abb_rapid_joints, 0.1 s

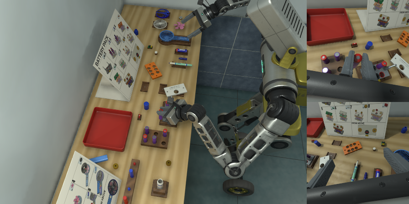R joints -47 87 53 129 -106 43 23, 458 -300 231, 76 30 -57, 37 -93 0, 110. L joints 28 32 -12 121 -138 82 7, 518 194 171, 71 -34 -62, -43 -90 -1, 17. Torso joints 383. Base. Camera 428 860 1224, 10 -55 -83, -99 -17 -1
T_ROB_R: MoveAbsJ [-47.3,87.4,53.5,129.1,-106.2,43.3,22.5], vmax, fine, tool0;
T_ROB_R: g_MoveTo 110.0;
T_ROB_L: MoveAbsJ [27.6,32.2,-11.7,120.6,-137.6,82.5,6.7], vmax, fine, tool0;
T_ROB_L: g_MoveTo 17.1;
Set_torso [383.4];
Set_base [0.0,0.0,0.0];

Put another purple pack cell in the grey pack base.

T_ROB_R: MoveAbsJ [-47.3,87.4,53.5,129.1,-106.0,43.4,22.4], vmax, fine, tool0;
T_ROB_L: MoveAbsJ [30.6,28.2,-16.0,124.6,-138.4,87.0,8.8], vmax, fine, tool0;
T_ROB_L: g_MoveTo 9.0;
Set_base [-0.1,0.0,0.0];
